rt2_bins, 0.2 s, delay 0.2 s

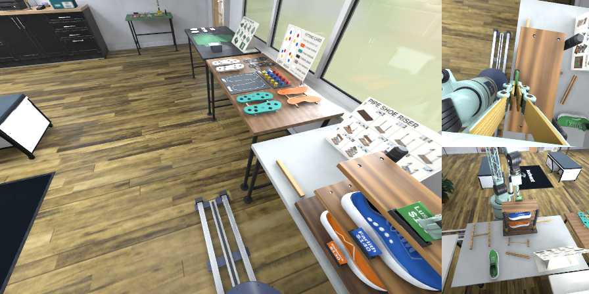R 365 -10 409, 6 8 -100, 81 -58 0, 4. Base. Head 37 48. Camera 43 258 731, 53 41 -74, 61 -80 0

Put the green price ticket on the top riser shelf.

0 127 127 127 127 129 128 255 128 128 128 128 128
